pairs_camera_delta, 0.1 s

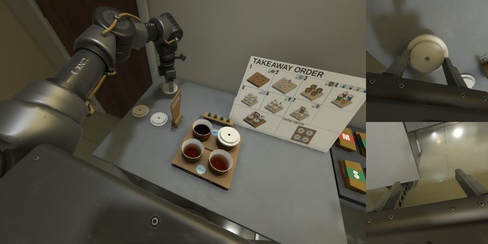R 578 197 251, 0 61 80, 92 31 -24, 110. L -72 -195 787, 0 60 80, 33 75 -57, 68. Base. Head 23 53. Camera 1379, 0 -61 -80

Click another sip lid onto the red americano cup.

R: position x=+0 y=+0 z=+0 | L: position x=+48 y=+6 z=-28 rotation rx=-0.1 ry=+0.0 rz=+0.0 grip=-8 | base forward=+0 left=+0 turn_left=+0.0
